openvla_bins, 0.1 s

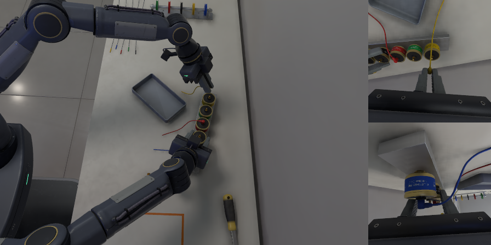R 48 47 918, 32 -38 87, -90 -41 15, 44. L 77 -113 929, 42 61 67, 44 -79 43, 9. Camera 883, 7 -46 -88

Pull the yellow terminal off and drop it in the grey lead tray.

128 128 128 128 128 128 80 119 123 115 131 130 128 1
